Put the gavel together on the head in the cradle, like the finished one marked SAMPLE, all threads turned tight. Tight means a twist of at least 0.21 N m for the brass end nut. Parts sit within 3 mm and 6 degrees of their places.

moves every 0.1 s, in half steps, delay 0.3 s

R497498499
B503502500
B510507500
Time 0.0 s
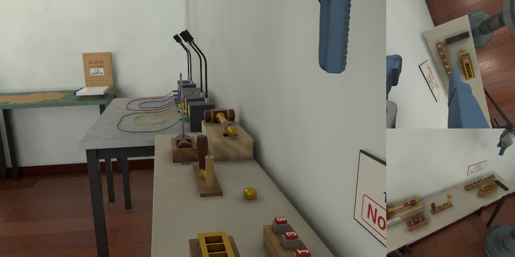C514 R525506309500600500414500550090e466369292

B520515500
B531523500
B540529501
B547534501
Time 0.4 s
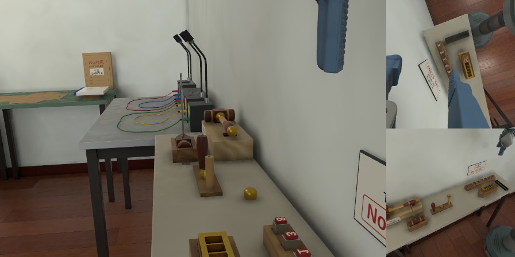C514 R525506312500600500414500550090e466369294

B551537501
B554539500
B554539500
B553538501
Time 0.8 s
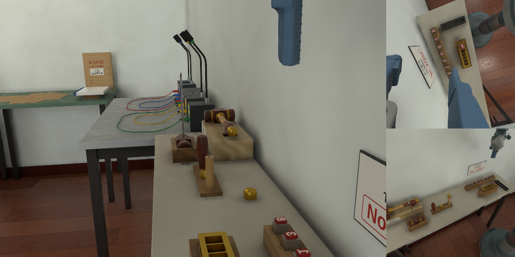C514 R523506334500600500413500550090e464369313

B549536501
B543532501
B534526500
B525518500
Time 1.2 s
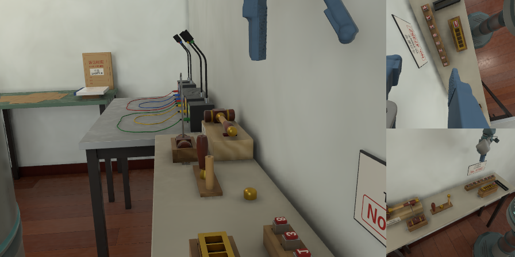C514 R520506361500600500413500550090e461369340

B515510500
hold
hold
hold
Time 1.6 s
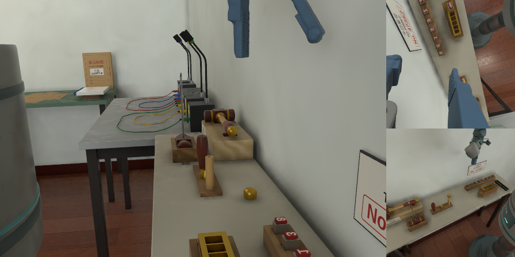C514 R518506377500600500413500550090e459369359

hold
hold
hold
hold
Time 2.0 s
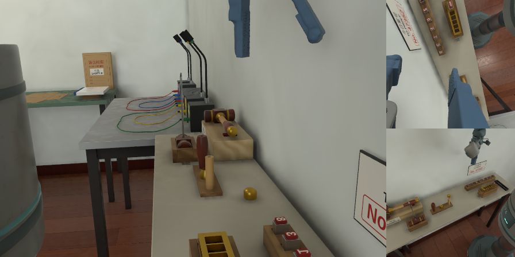C514 R519506377500600500413500550090e459369360

R496496498
hold
hold
hold
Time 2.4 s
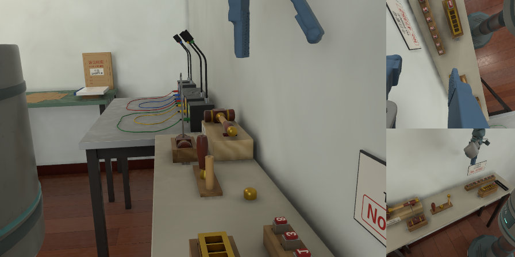C514 R519506378500600500413500550090e459369361

E513509
E539528
E574552
E607575
E629590
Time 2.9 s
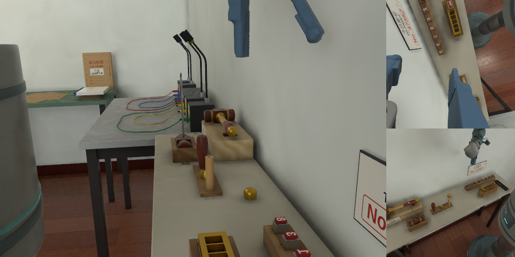C514 R519506378500600500413500550090e459369360

E635594
E626588
E600570
E564545
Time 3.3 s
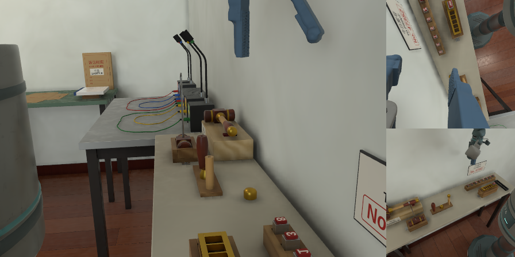C514 R519506378500600500413500550090e459369360

hold
hold
hold
hold
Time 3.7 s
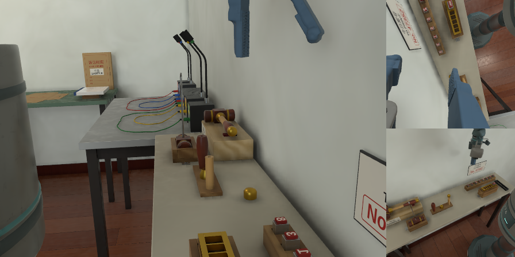C514 R519506378500600500413500550090e459369360

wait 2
R493508511502504499460
R487522526505508497460
R481544546509516495460
R476558564514526492466
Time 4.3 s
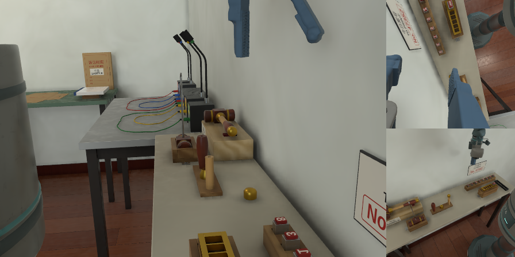C514 R519506378500600500413500550090e459369360

R471568575514534488500
R472570579516538485500
R471572580516542481500
R472572580514546477500
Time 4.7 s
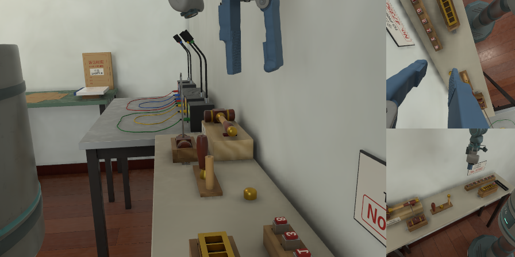C514 R516515387504600505420500559050e462372365

R473572580512546474500
R475570581510544470500
R477566582508540465500
R475568579507536461500
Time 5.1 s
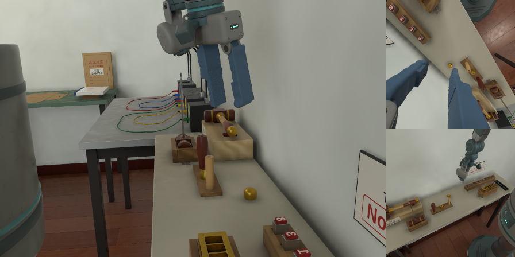C514 R510530403518598512441501580042e467379378

R474570578508532458500
R477570579511526455500
R477568579511520453500
R474566578513514454500
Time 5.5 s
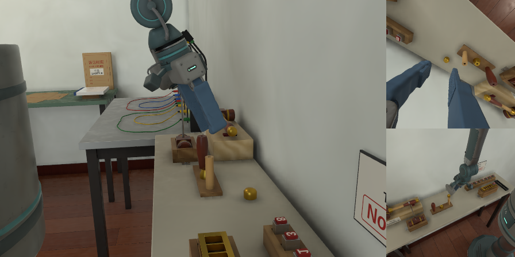C514 R506545419543590508468508594042e466393402

R473564576515510456500
R475562570517508461500
R480548553516504470500
R486532536511502481500
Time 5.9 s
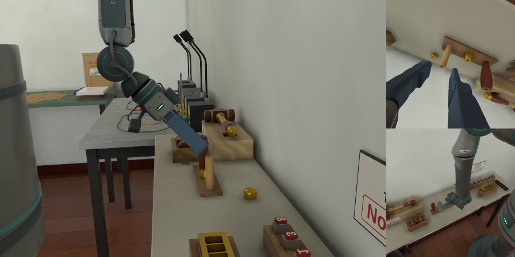C514 R501560435570571504486508599042e454419429

R494514517507500491500
hold
hold
hold
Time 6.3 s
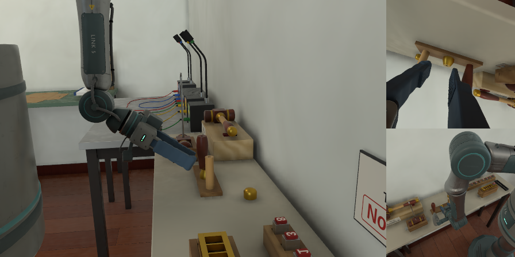C514 R497570447584554506491501600042e442440441

hold
hold
R500496498
hold
R500496498
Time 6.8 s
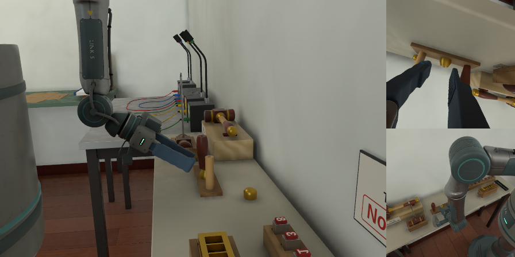C514 R497571448585553508491500600042e441442441

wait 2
R512504499
R524512502
R538520503
R544524501
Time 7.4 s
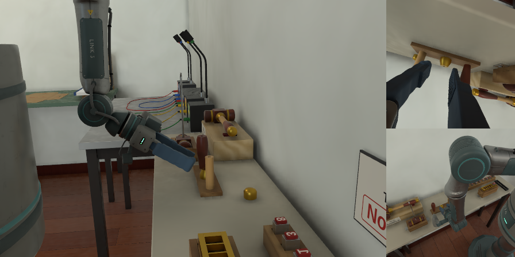C514 R497571448584553508491500600042e441441441

R538522499
R526514498
R516508497
R512506495
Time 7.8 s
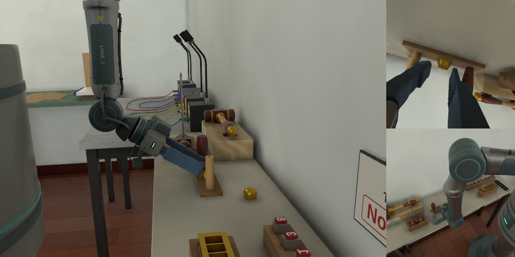C514 R504575449585553507491500600042e447446439

hold
R502498498
hold
R500498498500500500482
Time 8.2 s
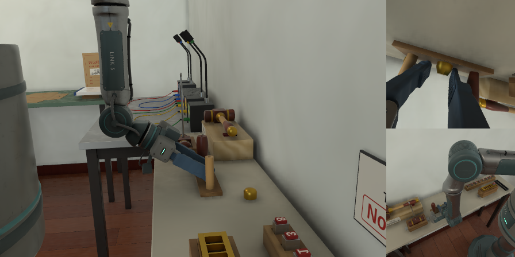C514 R508578448584553507491500600042e451449438

hold
hold
hold
hold
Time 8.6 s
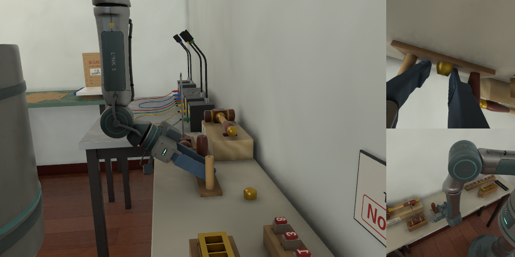C514 R509578448584553508491500600040e451449438

hold
R498498498500500500490
hold
hold
hold
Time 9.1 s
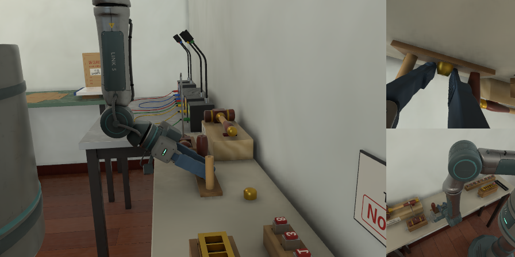C514 R509578448584553508491500600032e451449438

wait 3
R496482498
R496464498
R492436497500498500500
R486416499500494500500
R476400504500484498500
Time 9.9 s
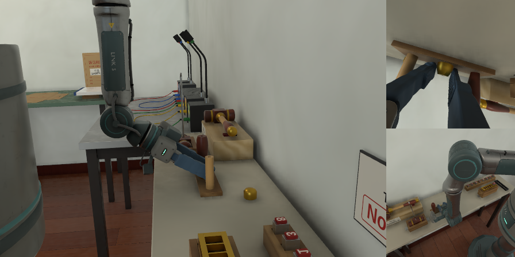C514 R508577448584553508491500600032e451448438

R467398513500476498500
R464400527500470498500
R468402543500468500500
R472406557500468500500
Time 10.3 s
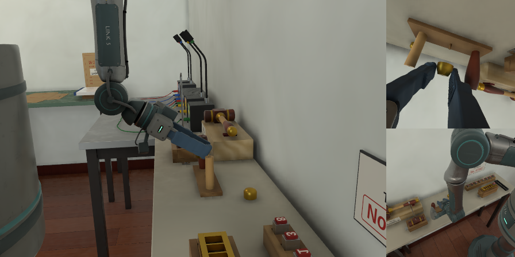C514 R506562448584553512485500599032e449432436

R474412565500468500500
R475418574500470500500
R476422579501470498500
R478424583501472498500
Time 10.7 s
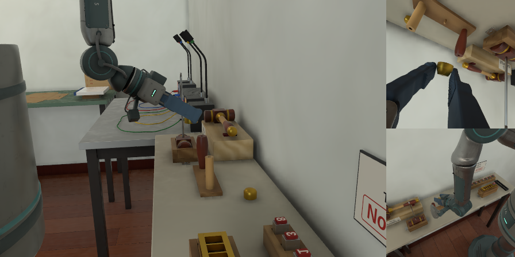C514 R499542457579553531464500593032e445413431

R479428585502472501500
R480432590502470501500
R481438589500468500500
R485450583500470500500
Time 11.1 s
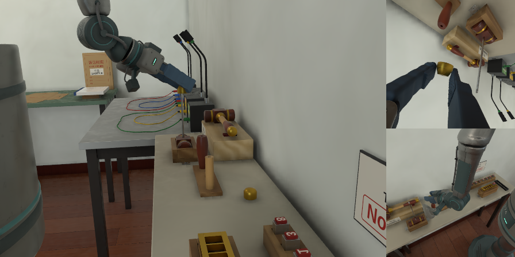C514 R494526473571553546445501584032e440399424

R490466571500474500500
R494488548500482500500
R499506528501490501500
R501510510503494500500
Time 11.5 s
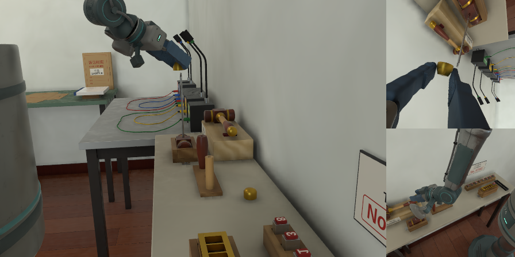C514 R490514492560553560429501571032e437391419

R501506502
hold
hold
R499498498
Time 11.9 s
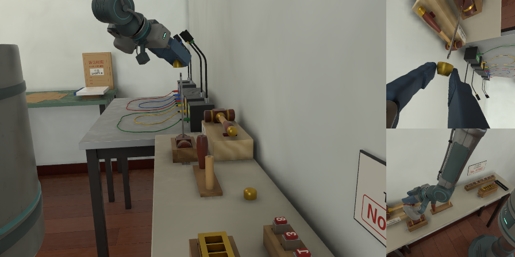C514 R489514499554553566423500564032e439393420

R500500500498500501500
R501504502
R503506503498500501500
R503506503
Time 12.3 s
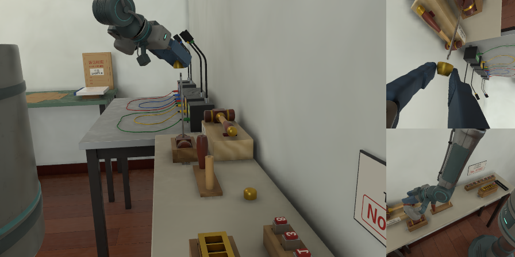C514 R489515500554553566423500563032e439393420

R503504503498500501500
R501506502
R500506500
R500508497
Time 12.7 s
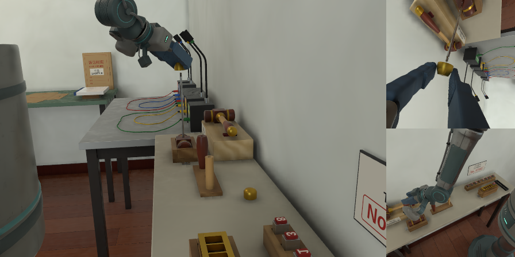C514 R490516501553554565423500563032e440394421

R500508497
R500508497
hold
hold
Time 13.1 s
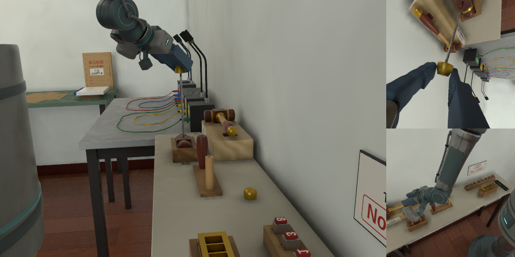C514 R490518501553554565423500563032e440396422

hold
hold
R499512498
R499530498
R500554497
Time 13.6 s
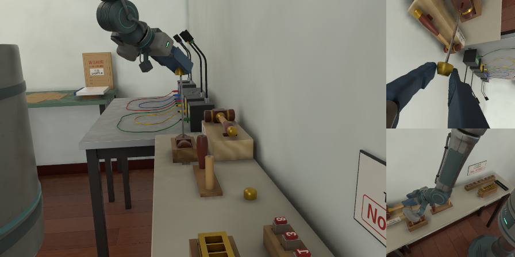C514 R490519501553554565423500563032e440397423

R500570497
R499582496
R500584497
R499584496499500498500
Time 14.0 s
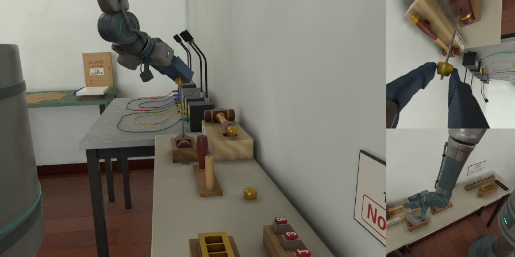C514 R490528501553554565423500563032e442402426

R499584496
R497584497
R499582498
R500570497
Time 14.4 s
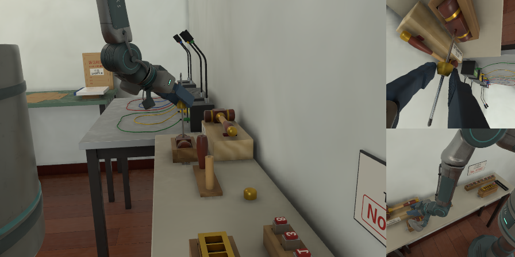C514 R490546501553554565423501563032e445417433

R499554496
R499534496
R500520497
R499508498
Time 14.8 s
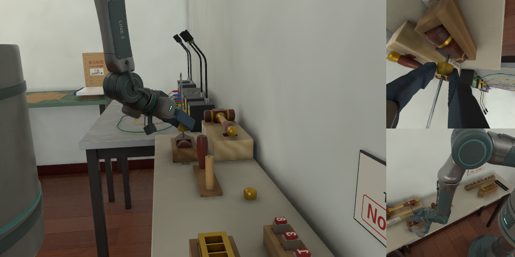C514 R490562501553554565423501563032e447433437

R499502498500500500512
hold
R500498497
hold
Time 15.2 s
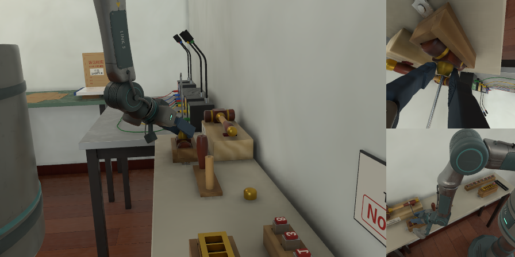C514 R490567501554554565423501563032e447439438

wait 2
R487492487
R474488472500500500492
R466482445500502500500
R470480419498504501500
